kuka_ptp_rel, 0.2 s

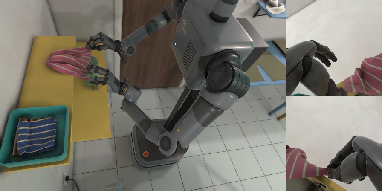R joints -13 53 -26 107 -112 -47 153, 517 -234 388, 96 9 -26, 25 3 97, 0, tips 15 39 124, 24 51 125, 6 50 125, -14 43 56. L joints 27 28 -75 85 -97 -77 127, 511 -44 374, 98 -19 -10, -10 2 -99, 68, tips 17 -5 124, 27 -90 125, 6 -89 125, -13 -40 66. Torso joints 851. Base. Camera 456 503 1026, -21 -53 -82, -97 18 14

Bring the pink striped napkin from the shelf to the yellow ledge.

R: PTP_REL {A1 -0.05, A2 0.00, A3 0.01, A4 0.08, A5 0.00, A6 -0.02, A7 -0.06}
L: PTP_REL {A1 -0.43, A2 -0.13, A3 -0.79, A4 -0.36, A5 -0.71, A6 -0.33, A7 0.73}
L: GRIP(85.8)
L: SET_thumb({thumb_x 0.0, thumb_y 2.5, thumb_z 0.1})
L: SET_index({index_x -0.4, index_y -2.9, index_z 0.1})
L: SET_middle({middle_x 0.0, middle_y -2.5, middle_z 0.0})
